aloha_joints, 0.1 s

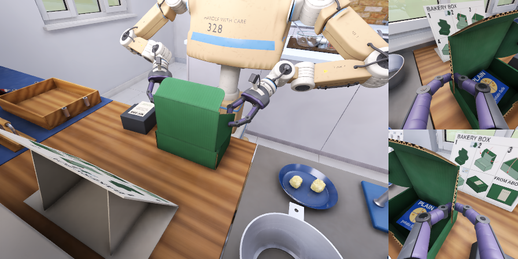R joints 29 49 -64 131 4 -51 143, 428 -137 982, 77 43 -47, 49 -87 0, 0, tips 0 -6 145, 0 8 146. L joints 51 51 -93 130 16 -52 149, 430 129 983, 77 -44 -47, -50 -87 0, 0, tips 0 6 145, 0 -9 146. Torso joints 555. Base. Camera 912 230 1319, -72 -33 -61, -43 90 2
[0.897, 0.891, -1.620, 2.272, 0.280, -0.907, 2.605, 0.00, 0.000, 0.006, 0.145, 0.000, -0.009, 0.146, 0.502, 0.858, -1.122, 2.284, 0.063, -0.895, 2.497, 0.00, 0.000, -0.006, 0.145, 0.000, 0.008, 0.146, 0.555, 0.000, 0.000, 0.000]

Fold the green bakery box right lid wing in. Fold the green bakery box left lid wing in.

[0.626, 0.637, -1.566, 2.266, 0.977, -1.031, 1.894, 0.00, 0.000, -0.004, 0.141, 0.000, 0.010, 0.138, 0.275, 0.575, -1.127, 2.290, 0.723, -1.000, 1.764, 0.00, 0.000, 0.004, 0.140, 0.000, -0.009, 0.138, 0.555, 0.000, 0.000, 0.000]
